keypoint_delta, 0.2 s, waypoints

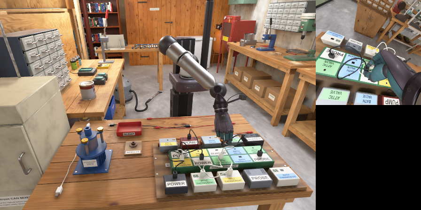R 322 542 700, 22 97 5, -13 8 -99, 2, tips 15 34 124, 16 58 125, 7 45 63, -10 43 56, -22 42 51. Base. Camera 670, -1 45 89, 100 1 0

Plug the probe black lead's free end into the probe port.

R515513439553480488559477497t502514495i502487495m500500500r500500500l501499500 B500500500
